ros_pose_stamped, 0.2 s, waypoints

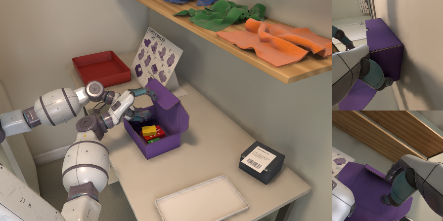R 601 134 177, 91 6 -40, 40 2 91, 52, tips 21 22 153, 30 94 155, 6 95 154. L 634 247 44, 89 5 -45, -5 100 1, 7, tips 22 -41 153, 31 -69 155, 6 -69 155. Base. Camera 264 -706 779, 36 73 -58, 89 -45 -1
right_pose: {position: {x: 0.6013, y: 0.1338, z: 0.1770}, orientation: {x: 0.575, y: 0.609, z: 0.398, w: 0.374}}
right_gripper: {position: 0.0523}
right_thumb: {thumb_x: 0.0212, thumb_y: 0.0218, thumb_z: 0.1532}
right_index: {index_x: 0.0302, index_y: 0.0940, index_z: 0.1545}
right_middle: {middle_x: 0.0055, middle_y: 0.0950, middle_z: 0.1542}
left_pose: {position: {x: 0.6341, y: 0.2468, z: 0.0444}, orientation: {x: -0.020, y: 0.852, z: 0.018, w: 0.524}}
left_gripper: {position: 0.0073}
left_thumb: {thumb_x: 0.0217, thumb_y: -0.0411, thumb_z: 0.1533}
left_index: {index_x: 0.0308, index_y: -0.0689, index_z: 0.1548}
left_middle: {middle_x: 0.0065, middle_y: -0.0688, middle_z: 0.1550}
base: {forward: 0.0000, left: 0.0000, turn_left: 0.000}

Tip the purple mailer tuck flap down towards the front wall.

right_pose: {position: {x: 0.5665, y: 0.1275, z: 0.1799}, orientation: {x: 0.576, y: 0.610, z: 0.397, w: 0.373}}
right_gripper: {position: 0.0638}
right_thumb: {thumb_x: 0.0212, thumb_y: 0.0166, thumb_z: 0.1530}
right_index: {index_x: 0.0302, index_y: 0.0991, index_z: 0.1545}
right_middle: {middle_x: 0.0061, middle_y: 0.1020, middle_z: 0.1534}
left_pose: {position: {x: 0.6354, y: 0.2472, z: 0.0418}, orientation: {x: -0.017, y: 0.838, z: 0.017, w: 0.546}}
left_gripper: {position: 0.0077}
left_thumb: {thumb_x: 0.0216, thumb_y: -0.0418, thumb_z: 0.1526}
left_index: {index_x: 0.0307, index_y: -0.0695, index_z: 0.1549}
left_middle: {middle_x: 0.0065, middle_y: -0.0698, middle_z: 0.1550}
base: {forward: -0.0001, left: 0.0000, turn_left: 0.000}
